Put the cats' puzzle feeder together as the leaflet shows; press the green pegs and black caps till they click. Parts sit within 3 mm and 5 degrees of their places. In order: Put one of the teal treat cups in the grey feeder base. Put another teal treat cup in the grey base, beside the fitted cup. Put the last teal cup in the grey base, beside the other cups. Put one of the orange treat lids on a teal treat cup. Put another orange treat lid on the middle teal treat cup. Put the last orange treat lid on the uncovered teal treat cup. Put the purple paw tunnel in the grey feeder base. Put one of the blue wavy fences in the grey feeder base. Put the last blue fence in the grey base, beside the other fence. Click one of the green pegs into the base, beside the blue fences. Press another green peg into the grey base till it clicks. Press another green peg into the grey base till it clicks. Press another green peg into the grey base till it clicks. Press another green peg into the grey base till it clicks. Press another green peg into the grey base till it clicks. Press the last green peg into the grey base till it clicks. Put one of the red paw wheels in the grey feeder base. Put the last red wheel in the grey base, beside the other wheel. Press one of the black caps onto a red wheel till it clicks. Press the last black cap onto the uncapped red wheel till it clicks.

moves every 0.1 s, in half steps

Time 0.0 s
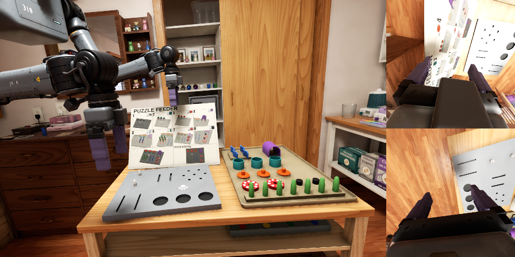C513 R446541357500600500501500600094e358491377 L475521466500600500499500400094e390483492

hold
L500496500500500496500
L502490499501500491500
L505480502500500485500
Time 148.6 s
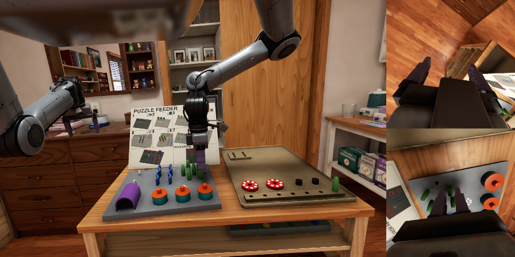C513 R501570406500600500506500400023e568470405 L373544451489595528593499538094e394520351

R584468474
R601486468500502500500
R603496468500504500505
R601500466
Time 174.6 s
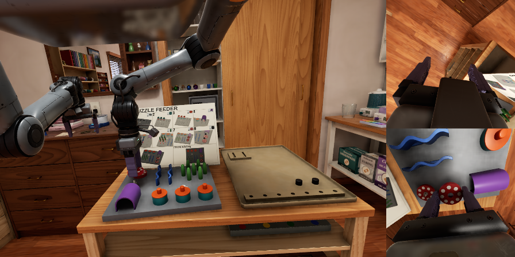C513 R440572402500600500506500400055e507474412 L373544451489595528593500538094e394520351

R492534500
R500520500
hold
hold
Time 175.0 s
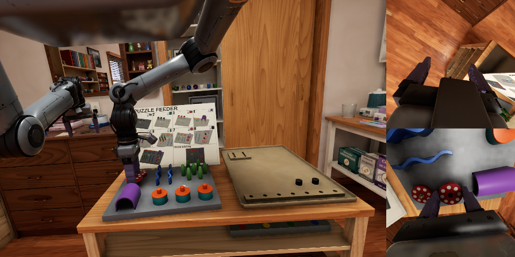C513 R439577402500600500506500400055e505476410 L373544451489595528593500538094e394520351

hold
R500500500
R498502501
R498506501
R500510500
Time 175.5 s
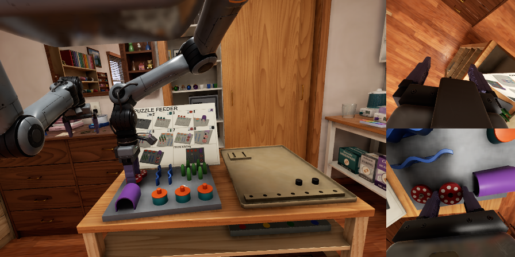C513 R439578402500600500506500400055e505477410 L373544451489595528593500538094e394520351

R502512499
R500512500
R500510500
R500510500
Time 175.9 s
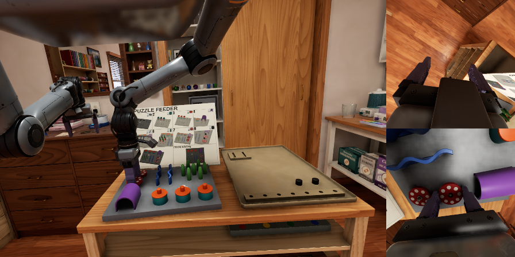C513 R439581402500600500506500400055e504478409 L373544451489595528593500538094e394520351

R500510500
R500510500
R500510500
R500510500
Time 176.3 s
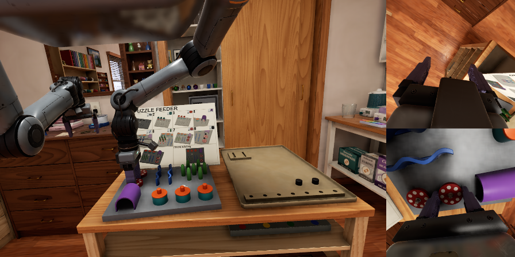C513 R439583402500600500506500400055e504479409 L373544451489595528593500538094e394520351

R500508500
hold
hold
R500500500
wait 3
R500500500500500500510
R500500500500500500508
hold
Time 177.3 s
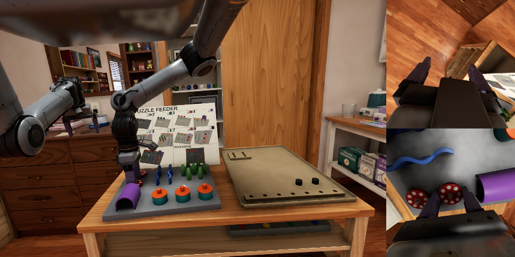C513 R439583402500600500506500400062e504480408 L373544451489595528593500538094e394520351

hold
hold
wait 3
R500484500
R502466499
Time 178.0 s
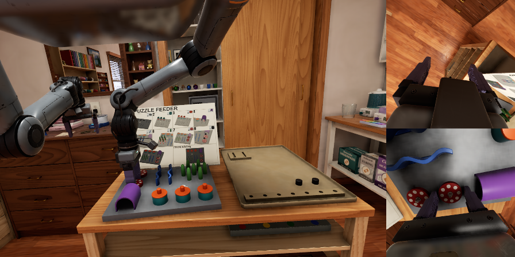C513 R439581402500600500506500400063e504479409 L373544451489595528593500538094e394520351

R511446501
R525434500
R556448497
R584470495
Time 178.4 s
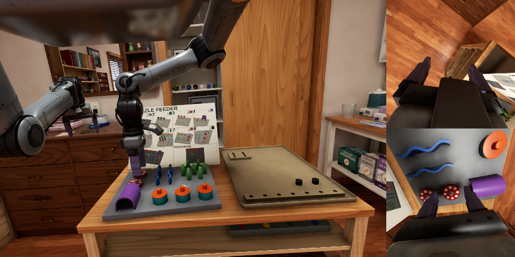C513 R448569401500600500506500400063e512474414 L373544451489595528593499538094e394520351

R600488492e593486517
R605498492500502500471e595486510
R605500492
R603500493
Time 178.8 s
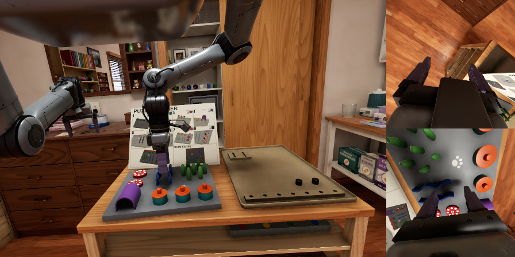C513 R471568400499600501505501400063e534471416 L373544451489595528593499538094e394520351

R603502493497502499500
R603502493
R605500492500502500500
R605500492e603474468
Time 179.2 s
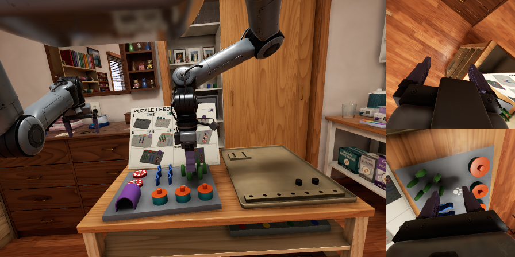C513 R494568398500600500504500400049e557468411 L373544451489595528593499538094e394520351

R605500492
R601500495500502500500
R603500495
R605502492
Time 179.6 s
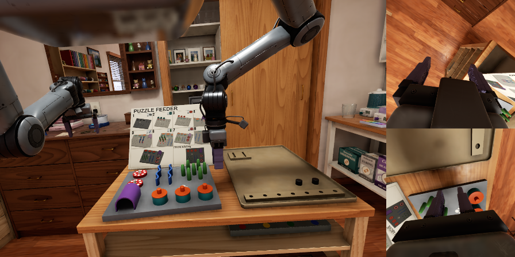C513 R517568397500600500503500400034e579462400 L373544451489595528593499538094e394520351

R603500493
R603500493500502500500e577464424
R603500493
R603500493500502500500
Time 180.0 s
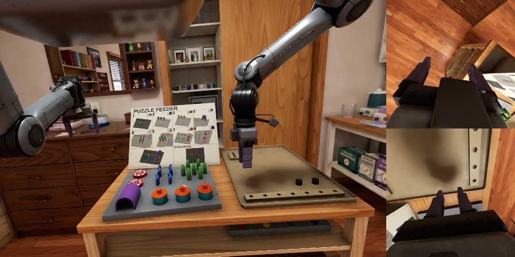C513 R540568395500600500502500400034e597455383 L373544451489595528593499538094e394520351

R605500492
R605500492
R603500493500502500500
R603502495
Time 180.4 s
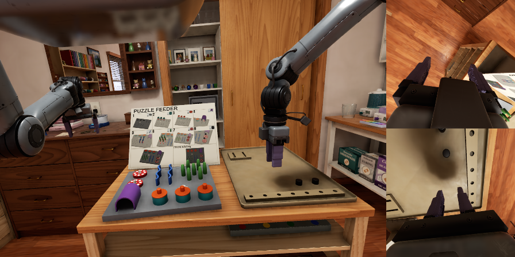C513 R563568393499600500501500400034e608449363 L373544451489595528593499538094e394520351

R601508495
R594516493500502500500
R568538496
R539554498
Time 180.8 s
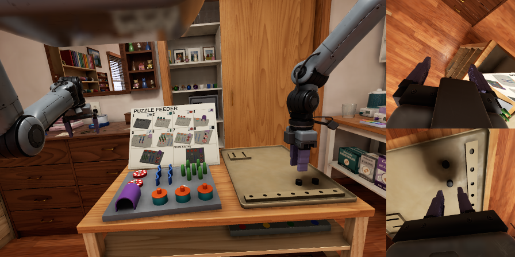C513 R581575392499600500500500400034e610447353 L374544451489596528593499538094e394520351

R515550500
R504534499
R500516500
hold
